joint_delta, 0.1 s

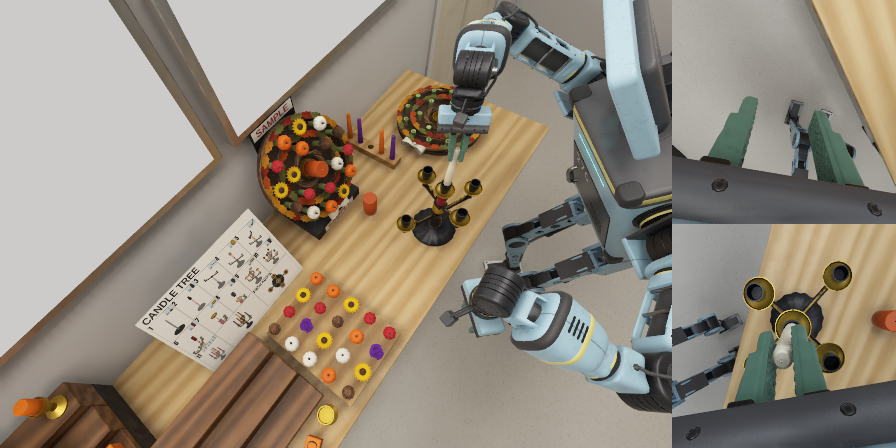R joints 143 19 -87 80 -60 86 -14, 509 -8 400, 6 35 -94, 98 -18 -1, 14. L joints 128 57 -84 92 -83 105 -137, 519 361 270, 0 0 -100, 10 -99 0, 44. Torso joints 416. Base. Camera 750 533 1113, 8 -46 -88, -99 3 -11

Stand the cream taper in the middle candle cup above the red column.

R496502499504497496500486 B500500500
